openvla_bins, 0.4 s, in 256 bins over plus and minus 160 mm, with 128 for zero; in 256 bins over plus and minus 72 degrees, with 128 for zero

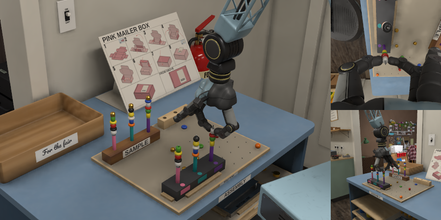R 139 64 1473, -5 85 52, -72 -39 57, 11, tips 0 -20 158, 30 115 165, 0 15 160, -30 113 167. Camera 919, 1 -87 -49

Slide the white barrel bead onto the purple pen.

128 127 127 128 128 128 23 128 125 129 128 128 129 128 132 129 128 127 130
